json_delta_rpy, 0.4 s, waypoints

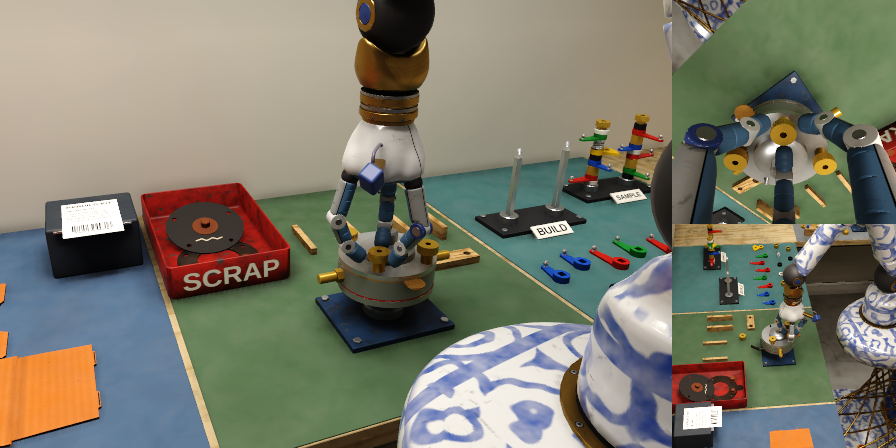R 404 -5 123, 0 0 -100, 97 23 0, 30, tips 0 -23 147, 20 12 146, -20 12 146. Base. Camera -65 379 429, 75 -52 -42, -56 -83 3

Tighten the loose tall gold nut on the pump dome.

{"arm": {"position": {"x": 0.3, "y": -0.5, "z": -0.3}, "rotation": {"roll": 0.3, "pitch": 0.3, "yaw": 54.7}, "thumb": {"thumb_x": 0.0, "thumb_y": -0.2, "thumb_z": 0.1}, "index": {"index_x": -0.5, "index_y": 0.1, "index_z": -0.1}, "middle": {"middle_x": 0.5, "middle_y": -0.3, "middle_z": -0.3}}, "base": {"forward": -0.1, "left": -0.1, "turn_left": 0.0}}
